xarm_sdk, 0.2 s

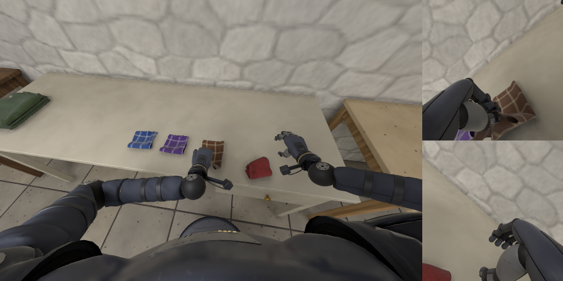R 439 -344 917, 47 0 -88, 88 1 47, 49, tips 15 15 125, 21 79 126, 4 79 126, -13 79 121, -28 82 110. L 411 -20 890, 34 -8 -94, -91 22 -35, 0, tips 15 -40 125, 22 -51 126, 4 -51 125, -12 -47 122, -28 -49 109. Base. Head -5 55. Camera 122 -6 1453, 57 -5 -82, -9 -100 0
right.set_servo_cartesian([439.2, -343.6, 917.4, 151.9, 0.1, 90.7])
right.set_gripper_position(435)
right.move_thumb(14.5, 14.8, 124.6)
right.move_index(21.4, 78.8, 125.6)
right.move_middle(3.6, 79.1, 125.6)
right.move_ring(-13.0, 79.4, 121.3)
right.move_little(-27.6, 81.6, 109.6)
left.set_servo_cartesian([411.4, -19.6, 890.2, -159.3, 0.2, -103.7])
left.set_gripper_position(0)
left.move_thumb(14.6, -39.8, 125.3)
left.move_index(22.1, -51.0, 125.8)
left.move_middle(4.2, -50.7, 125.3)
left.move_ring(-12.3, -46.8, 121.7)
left.move_little(-27.8, -49.1, 109.4)
base.move(0.0, 0.0, 0.0)
head.move(-5.0, 55.0)

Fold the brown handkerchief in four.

right.set_servo_cartesian([439.3, -343.7, 917.4, 151.9, 0.1, 90.8])
right.set_gripper_position(436)
right.move_thumb(14.7, 15.4, 124.6)
right.move_index(21.4, 78.2, 125.6)
right.move_middle(3.7, 78.6, 125.6)
right.move_ring(-12.9, 78.8, 121.3)
right.move_little(-27.6, 81.7, 109.6)
left.set_servo_cartesian([428.5, -24.3, 896.2, -166.4, 0.1, -104.0])
left.move_thumb(16.6, -55.1, 120.3)
left.move_index(20.5, -42.0, 123.1)
left.move_middle(4.5, -47.4, 123.6)
left.move_ring(-12.3, -47.4, 121.6)
left.move_little(-27.6, -49.8, 109.4)
